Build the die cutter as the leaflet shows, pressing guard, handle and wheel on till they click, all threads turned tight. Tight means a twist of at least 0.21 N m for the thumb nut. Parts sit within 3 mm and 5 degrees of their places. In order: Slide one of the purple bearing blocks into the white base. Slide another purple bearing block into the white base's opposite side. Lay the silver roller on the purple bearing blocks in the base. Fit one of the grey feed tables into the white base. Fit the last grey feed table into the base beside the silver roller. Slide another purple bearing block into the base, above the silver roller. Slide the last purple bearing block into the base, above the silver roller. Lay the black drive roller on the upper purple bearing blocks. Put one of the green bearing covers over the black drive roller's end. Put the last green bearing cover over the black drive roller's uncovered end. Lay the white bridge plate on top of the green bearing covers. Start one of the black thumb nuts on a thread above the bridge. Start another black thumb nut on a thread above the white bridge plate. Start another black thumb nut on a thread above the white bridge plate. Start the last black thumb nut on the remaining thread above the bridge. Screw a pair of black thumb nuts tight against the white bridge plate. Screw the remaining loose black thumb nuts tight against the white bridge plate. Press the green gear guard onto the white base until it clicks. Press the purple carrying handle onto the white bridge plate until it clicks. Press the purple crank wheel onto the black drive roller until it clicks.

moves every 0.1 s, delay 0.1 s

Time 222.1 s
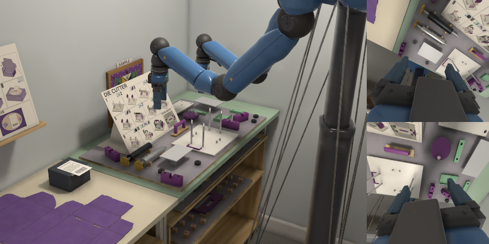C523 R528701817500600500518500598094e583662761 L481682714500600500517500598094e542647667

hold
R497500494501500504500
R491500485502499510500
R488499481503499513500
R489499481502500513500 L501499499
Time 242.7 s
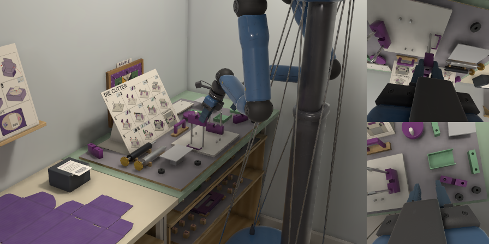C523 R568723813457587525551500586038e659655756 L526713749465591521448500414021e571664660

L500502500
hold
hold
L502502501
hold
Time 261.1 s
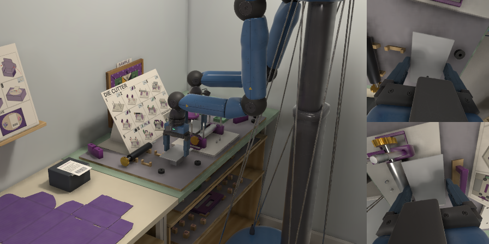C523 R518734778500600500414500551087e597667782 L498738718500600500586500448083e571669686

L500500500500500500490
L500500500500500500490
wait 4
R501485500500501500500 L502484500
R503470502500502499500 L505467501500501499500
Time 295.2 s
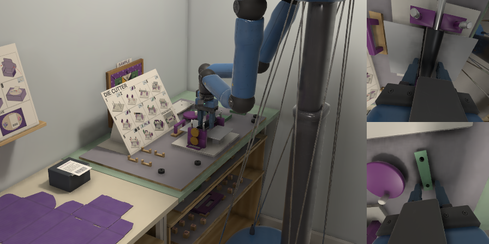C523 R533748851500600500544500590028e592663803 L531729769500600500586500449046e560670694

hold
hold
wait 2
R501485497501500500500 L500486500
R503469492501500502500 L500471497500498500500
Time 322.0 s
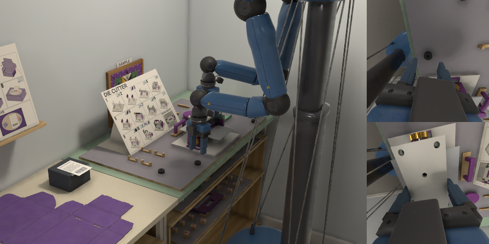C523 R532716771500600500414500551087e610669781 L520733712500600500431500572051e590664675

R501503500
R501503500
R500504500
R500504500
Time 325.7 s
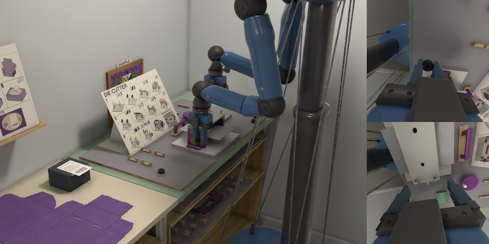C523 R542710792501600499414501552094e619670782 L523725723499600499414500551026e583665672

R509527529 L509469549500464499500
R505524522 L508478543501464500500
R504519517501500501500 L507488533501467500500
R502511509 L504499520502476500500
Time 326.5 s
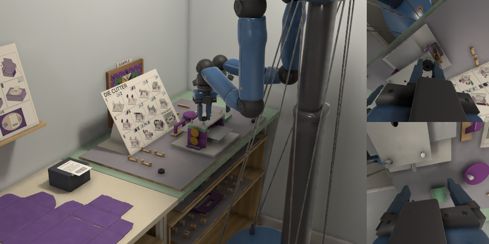C523 R547724808500600500414500552094e622669781 L527712748500600500403500476026e567669681

hold
hold
L500500500
L500501500
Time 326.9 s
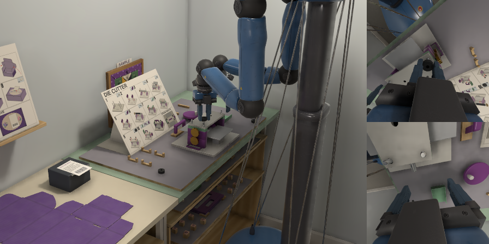C523 R547724808500600500414500552094e623669781 L527713748500600500403500476026e567669681

L500502500
L499503500
L500505500
L500505500
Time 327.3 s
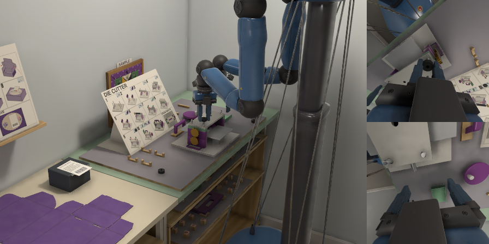C523 R547724808500600500414500552094e623669781 L527714748500600500403500476026e567669681

L500505500
L500505500
L500505500
L500505500
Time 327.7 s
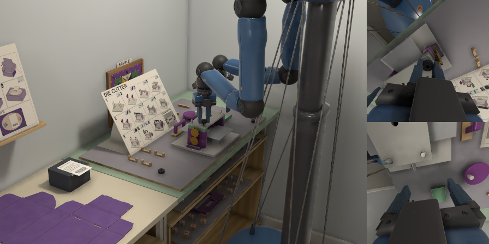C523 R547724808500600500414500552094e623669781 L527716749500600500403500476026e568669681

L500505500
L500504500
L500502500
hold
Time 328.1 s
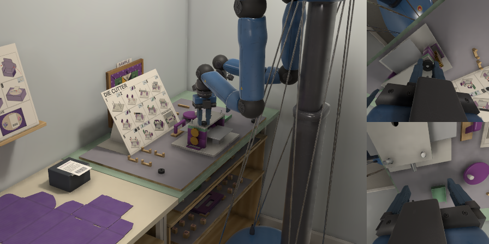C523 R547724808500600500414500552094e623669781 L527718748500600500403500476026e568669680

hold
L500502500500524500500
L500502500500548500500
L500502500500556500500
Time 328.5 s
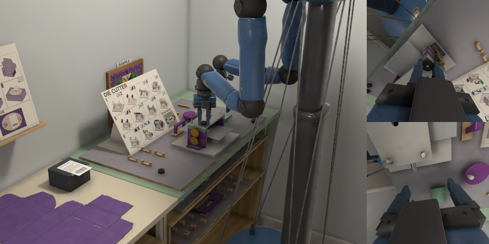C523 R547724808500600500414500552094e623669781 L527718748500600500400500500026e568669680

L500502500500557500500
L500502500500557500500
L500502500500557500500
L500502500500558500500
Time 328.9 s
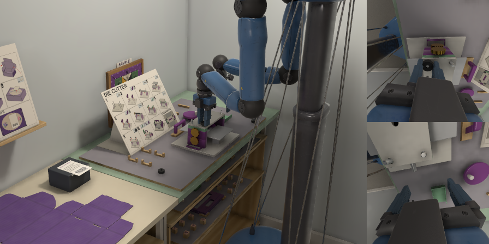C523 R547724808500600500414500552094e623669781 L527718748500600500435500576026e568669680

L500502500500558500500
L500502500500557500500
L500502499500557500500
L500502499500557500500
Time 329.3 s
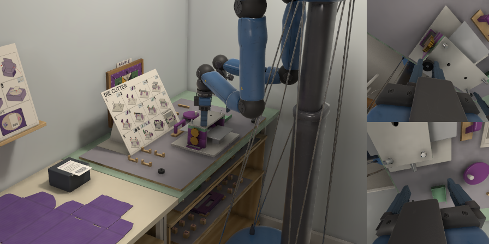C523 R547724808500600500414500552094e623669781 L527718748500600500516500599026e568669680

L500502499500557500500
L500502500500558500500
L500502500500557500500
L500502500500557500500
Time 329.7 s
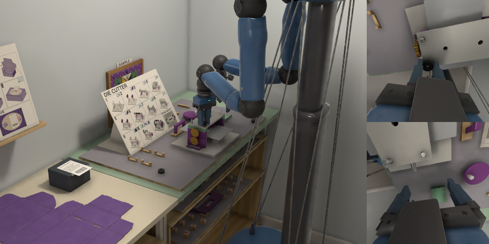C523 R547724808500600500414500552094e623669781 L527718748500600500585500552026e568669680

L500502500500557500500
L500502500500557500500
L500502500500558500500
L500502500500558500500
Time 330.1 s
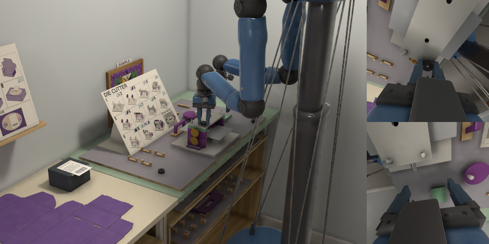C523 R547724808500600500414500552094e623669781 L527718748500600500595500469026e568669680

L500502500500557500500
L500502500500557500500
L500502500500557500500
L500502500500557500500
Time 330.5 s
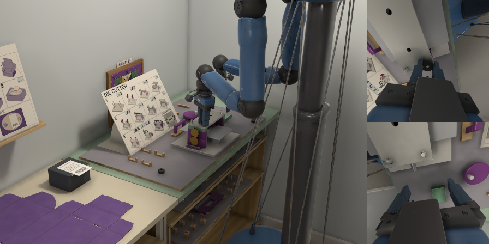C523 R547724808500600500414500552094e623669781 L527718748500600500538500408026e568669680

L500502500500557500500
L500503500500558501500
L500503500500555501500
L500502500500541500500
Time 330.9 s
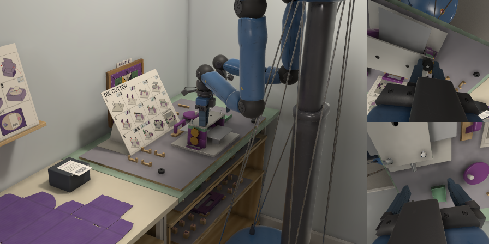C523 R547724808500600500414500552094e623669781 L527718748500600500455500411026e568669680

L500502500500525500510
L500502500500513500508
hold
hold
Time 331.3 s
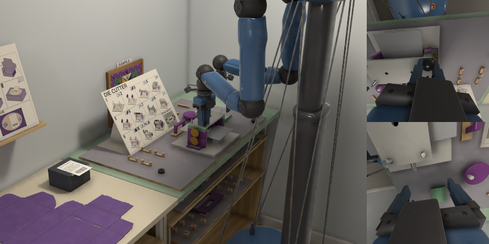C523 R547724808500600500414500552094e623669781 L527718748500600500428500431026e568669680

L500502500500501500500
hold
hold
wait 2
R506500510494500502500 L500485500
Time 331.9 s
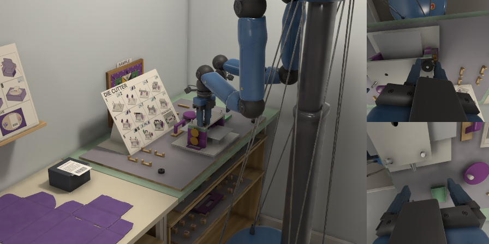C523 R547724808500600500414500552094e623669781 L527719748500600500427500431034e568669680

R512500521488500505500 L499472499500497500500
R518499529483501509500 L496476495500484500500
R521499533480500511500 L491486489501470499500
R519498531482500512500 L484493480501463499500
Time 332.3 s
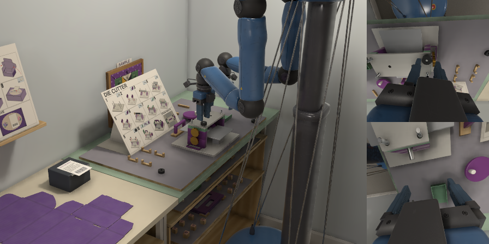C523 R552724816492598483414502552094e622669779 L526710747500600501435500424034e568669681

R516498527485500510500 L477498472501462499517
R512498522488500508500 L472505465501462499500
R509498517492500506500 L469510461500461499500
R505499509496500503500 L468515459499461500500
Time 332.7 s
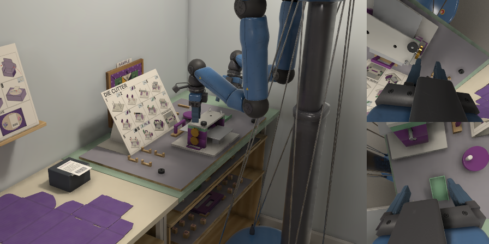C523 R559723828477589460414500551094e617670784 L517709736501600503487503401034e572668680

L467519459498461500500
L467522459498461500500
L467524459498461500500
R500500500 L467525459498462500500
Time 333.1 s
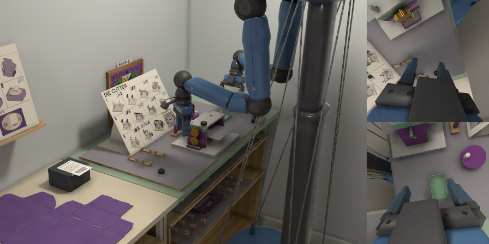C523 R561723830474586457414500551094e616669786 L503717718501600502546502411051e575668685

L468525460498463500500
L472523465498467501500
L477519471499472501500
L482515477499478501500
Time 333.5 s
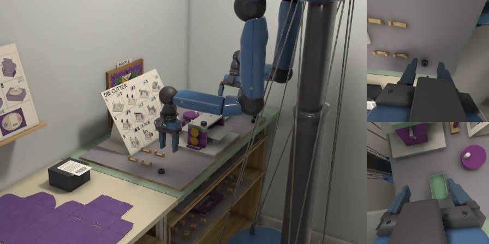C523 R561723830474587457414500551094e616669786 L489728701501600501586500449051e568669689

L487511483499484500500
L493506491499491500500
hold
hold
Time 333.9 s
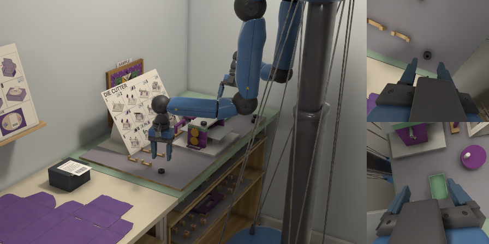C523 R561723830474587457414500551094e616669786 L483733694501600501596500472051e563670690

hold
hold
hold
L500510500
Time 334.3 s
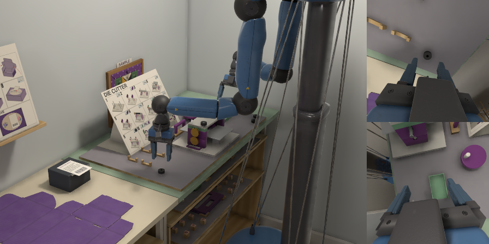C523 R561723830474587457414500551094e616669786 L483733694500600500596500472051e563670690

L499521500
L499526500
L500526500500500500460
L500522500500500501460
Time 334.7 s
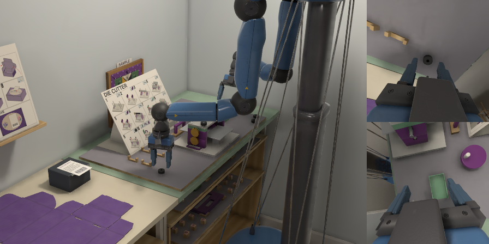C523 R561723830474587457414500551094e616669786 L483742694500600500596500472051e562670690

L500516500500500501460
L501508500500500500460
L500502500500500500467
hold
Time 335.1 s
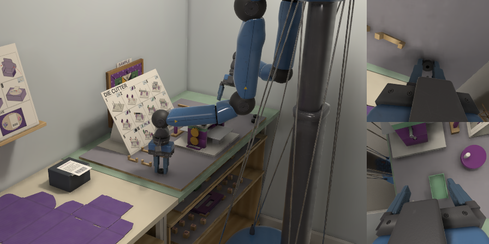C523 R561723830474587457414500551094e616669786 L483748694500600500596500472027e560670690

hold
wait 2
R511504498508498496500 L501487500500496500500
R523508497517496492460 L502474503501490500500
R533510495523494489460 L507467513502478499500
